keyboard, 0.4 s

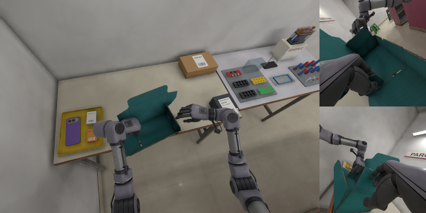R 156 710 319, -68 73 8, -73 -68 8, 44, tips 15 13 125, 23 80 126, 5 64 125, -12 58 116, -27 38 60. L -89 780 265, 6 99 11, -90 10 -43, 0, tips 14 -38 123, 21 -50 126, 5 -45 62, -12 -43 55, -28 -40 50. Base. Camera 1634, 5 88 48, 100 -5 0

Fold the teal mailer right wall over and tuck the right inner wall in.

R> a27 f19 q7 l13 ring 0 5 4 L> r1
